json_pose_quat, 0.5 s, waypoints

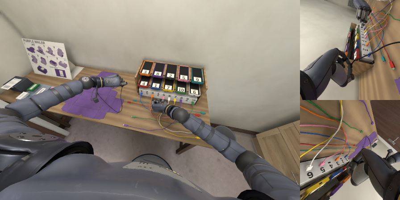R 505 57 123, 93 31 -20, -37 76 -53, 0, tips 21 44 81, 18 47 124, 6 43 74, -10 41 66, -22 38 59. L 546 314 158, 64 -17 -75, -18 92 -36, 4, tips 16 -33 106, 18 -60 107, 7 -45 63, -10 -43 56, -22 -41 51. Base. Head 14 55. Camera 120 17 666, 56 14 -82, 24 -97 0
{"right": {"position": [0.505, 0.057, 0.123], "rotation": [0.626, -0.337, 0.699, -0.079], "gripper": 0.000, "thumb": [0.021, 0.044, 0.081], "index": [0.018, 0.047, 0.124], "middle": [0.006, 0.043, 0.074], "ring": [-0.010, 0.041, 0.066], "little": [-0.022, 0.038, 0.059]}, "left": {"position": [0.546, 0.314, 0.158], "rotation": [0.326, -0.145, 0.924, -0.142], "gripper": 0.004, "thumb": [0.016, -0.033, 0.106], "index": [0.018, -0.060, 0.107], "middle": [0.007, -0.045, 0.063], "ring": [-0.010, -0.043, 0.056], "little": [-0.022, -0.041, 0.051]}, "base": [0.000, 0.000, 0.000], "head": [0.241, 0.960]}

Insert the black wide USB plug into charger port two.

{"right": {"position": [0.505, 0.058, 0.122], "index": [0.018, 0.048, 0.125], "middle": [0.006, 0.043, 0.075]}, "left": {"position": [0.532, 0.226, 0.092], "rotation": [0.302, -0.068, 0.948, -0.069], "gripper": 0.000, "thumb": [0.016, -0.039, 0.103], "index": [0.019, -0.053, 0.103], "ring": [-0.011, -0.043, 0.056]}, "head": [0.243, 0.959]}
